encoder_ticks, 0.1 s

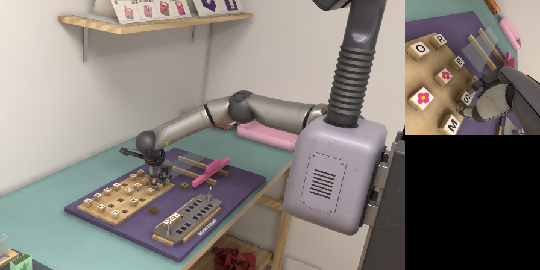R joints 90 16 49 54 85 81 -48, 593 -204 48, 0 0 -100, 0 -100 0, 11, tips 13 22 104, 13 55 105, 5 36 62, -8 34 55. Torso joints 810. Base. Camera -90 898 726, 41 -84 -36, -87 -48 11
3076,2226,2610,2660,3019,2970,1500,11,13,22,104,13,55,105,5,36,62,-8,34,55,810,0,0,2048

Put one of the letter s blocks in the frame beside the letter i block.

3072,2225,2609,2657,3018,2967,1499,5,13,26,104,13,51,105,5,36,62,-8,33,55,810,0,0,2048
